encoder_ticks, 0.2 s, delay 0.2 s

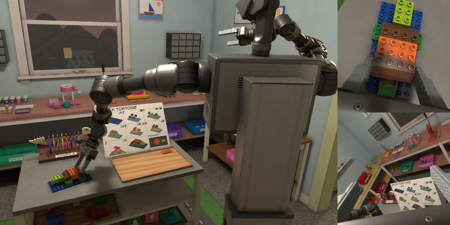R joints 99 25 -50 127 -64 -27 -21, 488 33 696, 55 82 -16, 71 -56 -43, 110. L joints 60 71 -112 66 -60 -17 40, 255 765 62, -32 44 -84, 81 59 0, 62. Torso joints 837. Base. Camera -878 341 738, 95 -2 -31, -1 -100 2
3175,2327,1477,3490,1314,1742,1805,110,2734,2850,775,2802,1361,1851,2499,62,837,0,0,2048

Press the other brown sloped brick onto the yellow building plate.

3175,2326,1477,3489,1314,1742,1804,110,2726,2844,775,2790,1370,1856,2496,53,837,0,0,2048
